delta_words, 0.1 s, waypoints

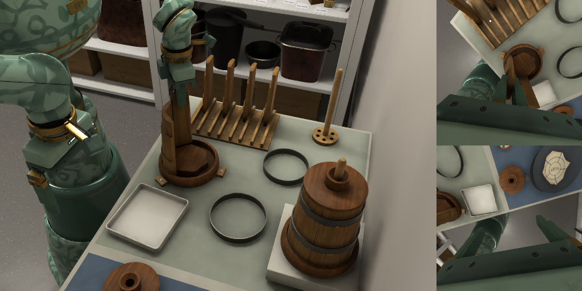R -249 543 482, -1 100 0, -38 0 -93, 110. L -94 617 815, -2 100 4, 35 5 -93, 11. Base. Camera 796, 0 69 72, 100 0 0

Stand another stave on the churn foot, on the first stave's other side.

R right 0 tipaway 0 L left 1 down 7 near 1 tipaway 0 close 11 B500500500
